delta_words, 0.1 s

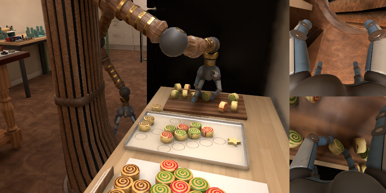R 343 513 1265, 0 100 0, -74 0 68, 47, tips 0 -34 179, 141 0 162, 0 33 179, -144 0 159. L -150 918 1645, -1 100 0, -63 0 -77, 195, tips 0 110 179, 110 0 179, 0 -110 179, -110 0 179. Base. Camera 1442, 0 38 93, 100 0 0

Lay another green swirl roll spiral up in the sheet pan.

R up 6 close 16t500505498i499500501m500494498r507500505 L right 0 tipaway 0 B500500500
